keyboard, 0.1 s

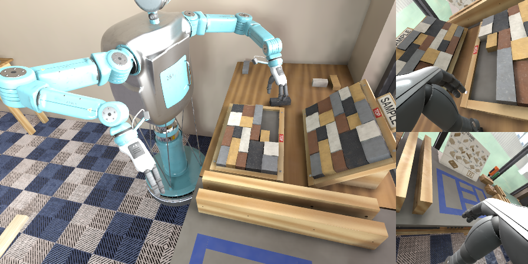R -196 551 416, 0 100 0, 56 0 -83, 96, tips 15 -12 123, 21 106 124, 4 106 125. L 306 639 931, -11 99 3, -45 -8 89, 57, tips 15 -11 124, 21 -83 125, 5 -83 125. Base. Camera 715, -7 67 74, 100 10 0

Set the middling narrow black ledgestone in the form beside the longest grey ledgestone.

L> d6 w6 e4 l1
